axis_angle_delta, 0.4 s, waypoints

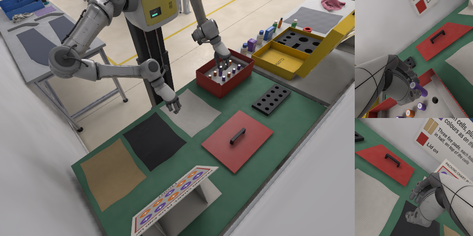R 491 -272 1004, 0 0 -100, 100 1 0, 30, tips 15 27 134, 26 73 135, 6 74 135, -11 43 71. L 454 134 1001, 1 0 -100, -100 -1 -1, 12, tips 16 -37 134, 26 -66 135, 6 -65 135, -11 -47 60. Base. Camera 1033 -598 1727, -52 33 -79, 65 76 -11

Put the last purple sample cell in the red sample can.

right position: 0.1 0.0 0.0; rotation: -0.99 0.13 0.02 0.1; gripper: 3.0; thumb: -0.1 0.0 0.0; middle: 0.0 0.0 0.0; ring: 0.0 0.0 0.0
left position: -0.8 -0.1 -5.1; rotation: -0.22 0.98 0.00 0.5; gripper: 0.0; thumb: -0.2 -2.0 -0.8; index: -0.3 1.3 -0.5; middle: 0.0 1.0 -0.5; ring: 0.0 0.0 0.0
base: 0.0 0.0 0.0
